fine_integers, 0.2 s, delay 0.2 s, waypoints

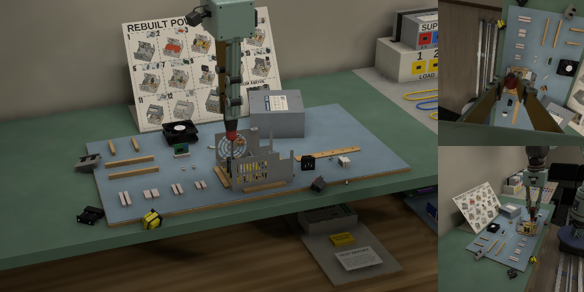R 771 650 217, -1 1 -100, 91 -42 -2, 30. Base. Camera -223 1558 816, 67 -59 -46, -67 -74 -3
77127,65032,21655,-26313,-16862,110,3047,0,0,0

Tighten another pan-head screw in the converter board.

76948,65164,21644,-19278,-24631,189,2109,-8,-11,5
